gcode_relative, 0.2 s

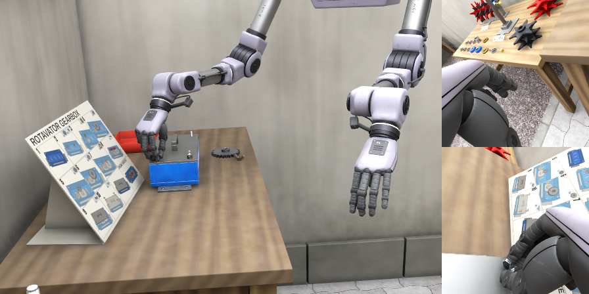R 553 -405 919, 0 0 -100, 100 9 0, 8, tips 18 33 123, 21 55 125, 5 57 126, -12 41 59, -27 38 54. L 596 243 917, 0 0 -100, -100 0 0, 96, tips 15 12 123, 26 -105 124, 5 -106 125, -16 -106 122, -40 -102 103. Base. Camera 1624 567 1369, -79 -54 -29, -55 83 -5

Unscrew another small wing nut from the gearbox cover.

T1 G91 G1 X0.0 Y0.0 Z0.0 A0.0 B0.0 C0.0 S10.9
T1 M100 (thumb) 0.5 -3.7 -0.1
T1 M100 (index) 0.3 4.0 -0.3
T1 M100 (middle) 0.0 3.5 -0.5
